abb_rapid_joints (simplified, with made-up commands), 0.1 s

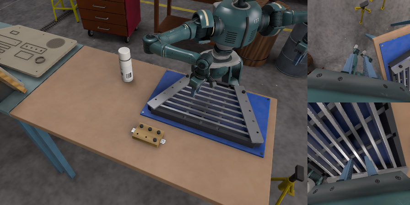R joints 88 74 -83 122 -88 98 11, 362 -323 116, -4 -6 -100, 61 -79 2, 34. L joints 123 65 -102 129 112 -96 86, 325 246 209, 0 0 -100, 38 -92 0, 28. Torso joints 468. Base. Camera 1094 -680 936, -65 12 -75, 18 98 0
T_ROB_R: MoveAbsJ [87.9,73.6,-83.3,121.8,-88.4,98.4,10.8], v10, fine, tool0;
T_ROB_R: g_MoveTo 34.4;
T_ROB_L: MoveAbsJ [123.1,65.5,-101.9,129.1,112.1,-96.0,85.7], v10, fine, tool0;
T_ROB_L: g_MoveTo 28.1;
Set_torso [468.3];
Set_base [0.0,0.0,0.0];

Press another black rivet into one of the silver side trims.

T_ROB_R: MoveAbsJ [86.9,75.8,-82.5,113.1,-90.4,96.0,8.3], v400, fine, tool0;
Set_base [-0.1,-0.1,0.0];
